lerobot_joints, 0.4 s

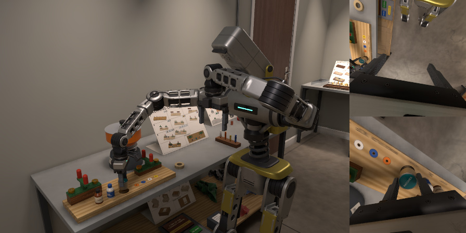R joints 90 48 -119 68 101 -63 62, 516 -377 83, 0 -1 -100, 71 71 0, 46. L joints 116 8 -79 106 -61 96 -78, 276 -38 393, 0 0 -100, 0 100 0, 110. Torso joints 475. Base. Camera 1075 663 773, -62 -72 -31, -75 66 -3
{"right_j1.pos": 89.5, "right_j2.pos": 48.0, "right_j3.pos": -118.6, "right_j4.pos": 67.5, "right_j5.pos": 101.0, "right_j6.pos": -63.3, "right_j7.pos": 62.0, "right_grip.pos": 42, "left_j1.pos": 115.9, "left_j2.pos": 8.4, "left_j3.pos": -79.3, "left_j4.pos": 105.9, "left_j5.pos": -61.3, "left_j6.pos": 95.7, "left_j7.pos": -78.4, "left_grip.pos": 100, "t1.pos": 475.4, "forward.pos": 0.0, "left.pos": 0.0, "turn_left.pos": 0.0}

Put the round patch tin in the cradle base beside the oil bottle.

{"right_j1.pos": 86.7, "right_j2.pos": 47.4, "right_j3.pos": -118.4, "right_j4.pos": 66.4, "right_j5.pos": 100.2, "right_j6.pos": -60.4, "right_j7.pos": 62.1, "right_grip.pos": 33, "left_j1.pos": 115.7, "left_j2.pos": 8.5, "left_j3.pos": -79.4, "left_j4.pos": 106.1, "left_j5.pos": -61.4, "left_j6.pos": 95.6, "left_j7.pos": -78.4, "left_grip.pos": 100, "t1.pos": 475.5, "forward.pos": -0.1, "left.pos": 0.0, "turn_left.pos": 0.0}
